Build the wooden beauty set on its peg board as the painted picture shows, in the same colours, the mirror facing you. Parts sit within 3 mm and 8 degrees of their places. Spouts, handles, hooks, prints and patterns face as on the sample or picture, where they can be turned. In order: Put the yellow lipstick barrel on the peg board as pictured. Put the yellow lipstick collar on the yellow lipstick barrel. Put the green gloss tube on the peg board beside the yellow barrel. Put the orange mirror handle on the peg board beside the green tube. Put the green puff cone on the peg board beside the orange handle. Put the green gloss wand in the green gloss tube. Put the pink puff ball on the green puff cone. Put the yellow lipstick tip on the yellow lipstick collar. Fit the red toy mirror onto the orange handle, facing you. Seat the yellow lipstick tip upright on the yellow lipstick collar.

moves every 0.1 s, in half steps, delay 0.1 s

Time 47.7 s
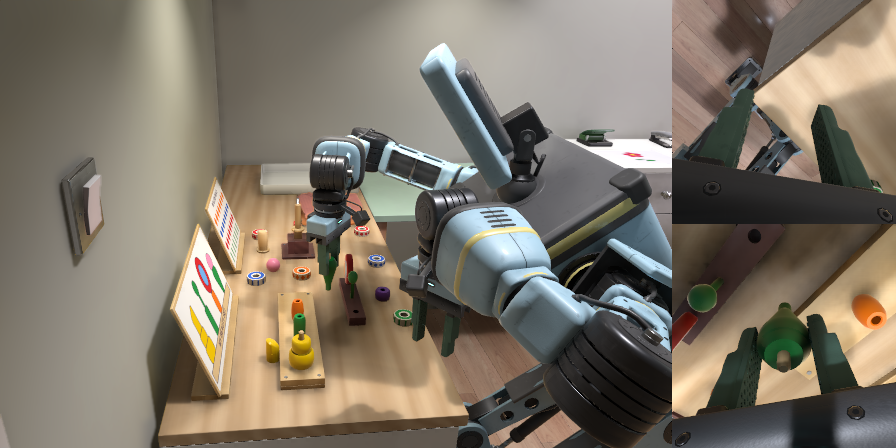C523 R495635510500600500458500409035e524589581 L545623425500600500431500572044e572581354

R422518518500492502500
R447528511500494502500
R473522506
hold
hold
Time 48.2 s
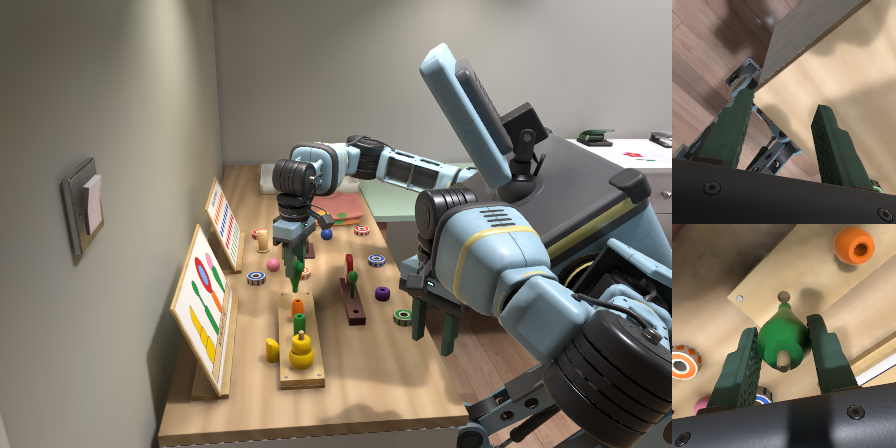C523 R486639512500600501461500408035e523592579 L545624425500600500431500572044e572581354

hold
R502518500
R504534499
R502534500
R500524500
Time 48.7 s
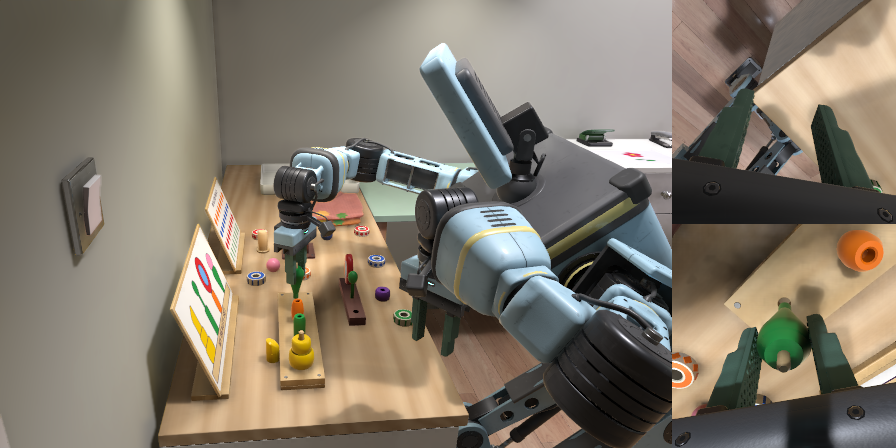C523 R486645512500600501461500408035e522595579 L545624425500600500431500572044e572581354

R502520500
R502518500
R500516500
R500516500e500500500
R500510500
